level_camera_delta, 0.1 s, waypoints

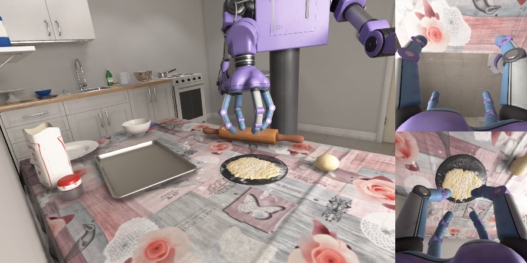R 134 212 670, -2 98 -17, 22 -16 -96, 72, tips 0 -46 179, 46 0 179, 0 46 179, -46 0 179. L 708 216 528, 0 100 0, -100 0 1, 195, tips 0 110 179, 110 0 179, 0 -110 179, -110 0 179. Camera 349, -3 30 95, 99 11 0

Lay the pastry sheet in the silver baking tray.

R501535494511500499501i500500500m500500500r500500500 L500500500
